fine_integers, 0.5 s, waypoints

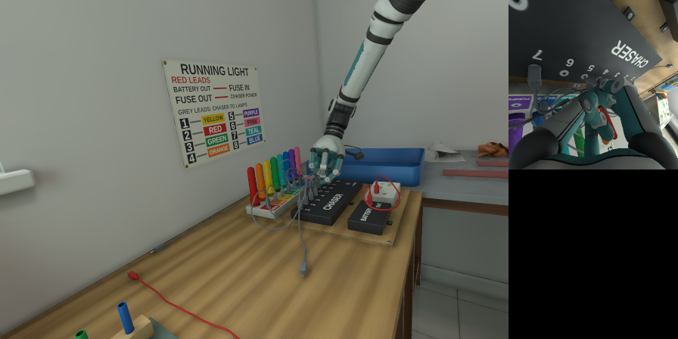R 598 -211 68, 18 50 -85, 35 77 53, 23, tips 0 31 93, 11 -1 142, 10 -6 122, 7 -15 110, -11 -1 143. Base. Camera 308 489 319, 59 -77 -24, -80 -58 -13
59832,-21149,6846,6112,28800,8409,2339,0,3076,9253,1125,-105,14189,967,-606,12172,711,-1535,11030,-1108,-129,14269,0,0,0

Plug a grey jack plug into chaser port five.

60019,-21193,6420,6075,28641,8773,2327,0,2761,9999,31,-60,13561,586,-1004,11630,1288,-1786,9961,147,59,13497,-7,31,1
